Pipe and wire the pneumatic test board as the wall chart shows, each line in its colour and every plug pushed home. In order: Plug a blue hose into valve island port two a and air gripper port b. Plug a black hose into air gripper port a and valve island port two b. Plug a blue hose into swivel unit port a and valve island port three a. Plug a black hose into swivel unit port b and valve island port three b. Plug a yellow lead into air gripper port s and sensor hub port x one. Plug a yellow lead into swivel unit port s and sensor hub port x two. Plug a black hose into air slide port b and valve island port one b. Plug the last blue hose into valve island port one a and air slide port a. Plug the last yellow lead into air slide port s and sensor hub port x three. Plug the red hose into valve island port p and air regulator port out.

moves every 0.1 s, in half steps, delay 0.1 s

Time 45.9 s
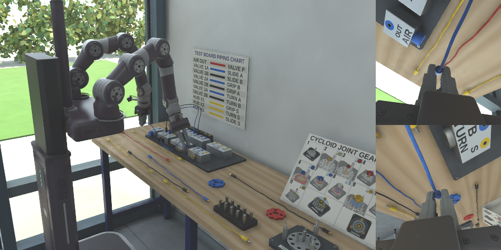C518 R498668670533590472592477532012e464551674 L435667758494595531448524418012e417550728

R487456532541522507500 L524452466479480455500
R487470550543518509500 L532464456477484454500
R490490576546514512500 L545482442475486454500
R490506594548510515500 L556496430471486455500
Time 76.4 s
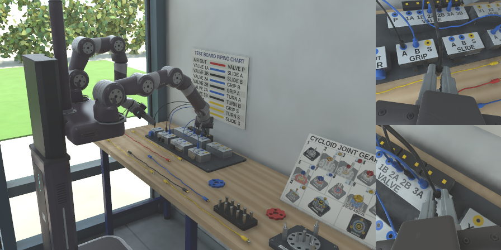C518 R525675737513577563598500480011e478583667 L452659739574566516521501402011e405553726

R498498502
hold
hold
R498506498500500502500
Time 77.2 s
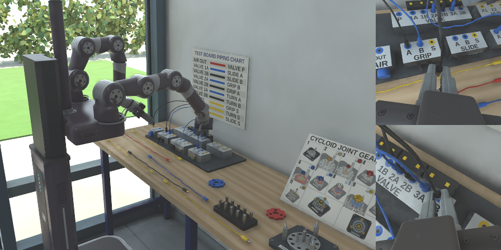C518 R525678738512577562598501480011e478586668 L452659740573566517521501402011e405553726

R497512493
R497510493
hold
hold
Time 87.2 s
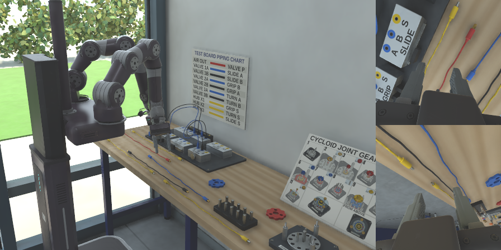C518 R469671654520584450596493526050e451554674 L464670712529596503438521424044e421551704

R478508497486486499500 L456500523509498512500e489500504
R497502497498496500500e497506503 Le512496503
L500502498
hold
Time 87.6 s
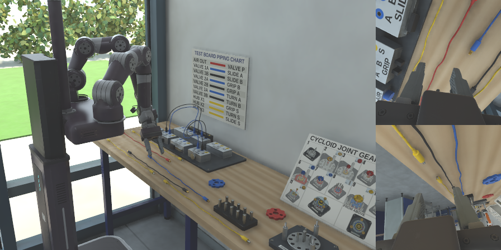C518 R463673653529576441592496539050e443561681 L453671719520597511437521426044e417550705

hold
hold
hold
L498498498500500502500
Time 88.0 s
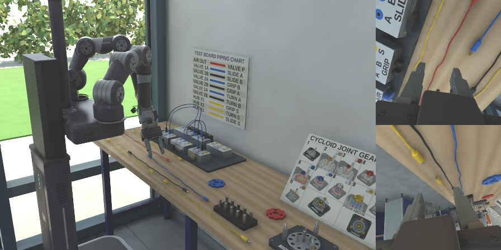C518 R463673653529576442592496539050e443561681 L453671718519597511437521426044e417550705

hold
L498500500
hold
hold
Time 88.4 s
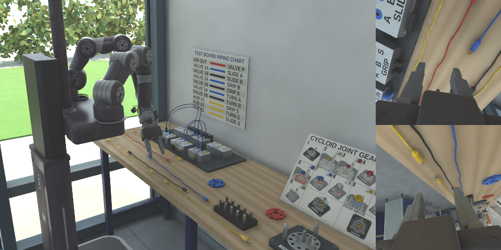C518 R463674653529576442592496539050e443561681 L453671718518598511436520426044e418550705

hold
hold
L498498500
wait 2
R488502497494494499500 L481500510505498505505
R470510495480478496500 L443502534513498515500
R460514497475472494500 L410504552519498523500
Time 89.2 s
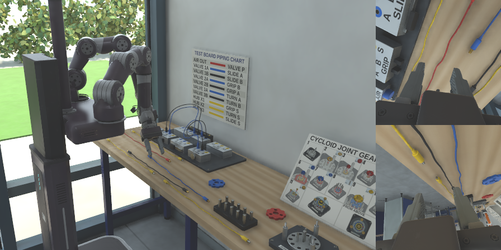C518 R463674653530575441591496541050e442561682 L452671720517598512437520425049e418550706

R467510499481478494500 L396504561522500528500
R482506498488486497500 L394506560522504530500
L394508560524506532500
L398508561523506534500
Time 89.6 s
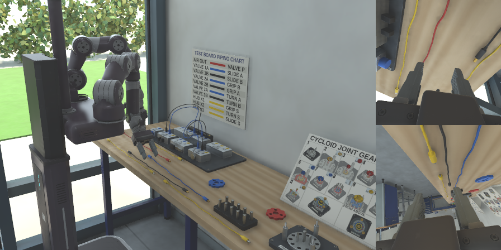C518 R456676653543564437583500556050e430570688 L431672732499596527432519429049e412551709

L401504558521508533500
R498498498 L399504557522508532500
L397504559522510532500
L399504557519510533500
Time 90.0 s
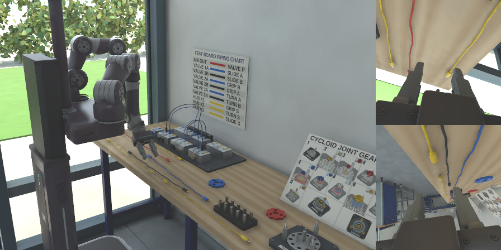C518 R456676653543564436583501556050e430570688 L409674746478588542425512435049e408556714

L404502554520510531500
L420502545517508526500
L442500530512506519500
L465498517508504512500
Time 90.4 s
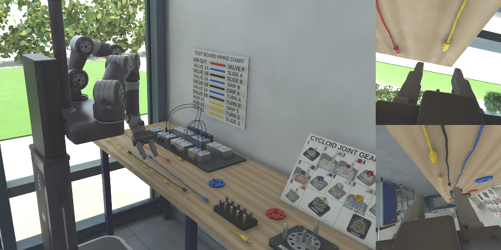C518 R456676653543564436583501556050e430570688 L389676758464576554419502442049e404563721

L484498507
hold
hold
hold
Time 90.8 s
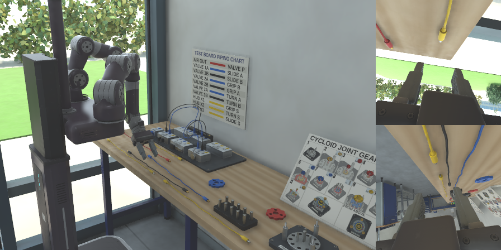C518 R456676653543564436583501556050e430570688 L384676761461572557418500443049e403565723

hold
R498500498 L501500496
R499500496 L501500494
R501500496
Le614512585
hold
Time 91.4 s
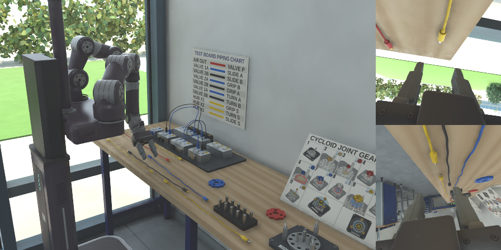C518 R456677652543564436583501556050e430570688 L384676760461572557418500443049e403566723

hold
R498508498500500500466 L500508498502500500467
R500518498 L500516498
R502526498 L500524498
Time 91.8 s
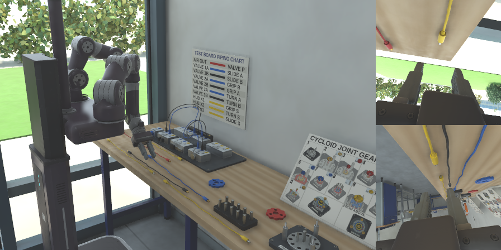C518 R456679652543564436583501556016e430572688 L384678760460572557418500443049e404568723

R502532498502498498500 L500528498
R500534500 L500530498500502500500
R500532500 L500530498
R500526498 L500524498
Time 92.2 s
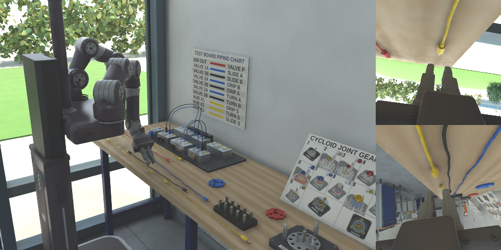C518 R457685652544564437582500557016e430578689 L385684760460571558417500444016e405573724

R500522498 L500520498
R500526498 L500524498
R500530500 L500528498
R500526500 L498526498
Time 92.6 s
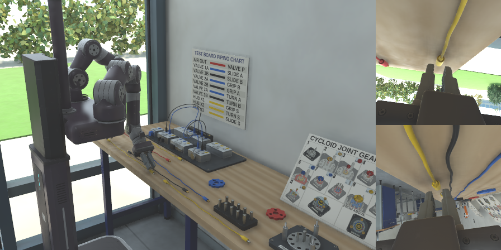C518 R457691652544564437582500557016e431584690 L385690760461571558417500444016e406579725

R498522498 L498520498
R498512498 L498510498
hold
hold
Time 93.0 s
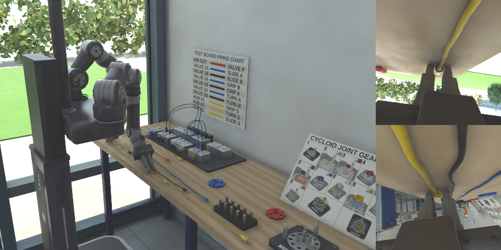C518 R457694653544564437582500557015e430588690 L385694760461571558417500444016e407584725

hold
R500506498502500500485 L500502498498502500484
hold
hold
hold
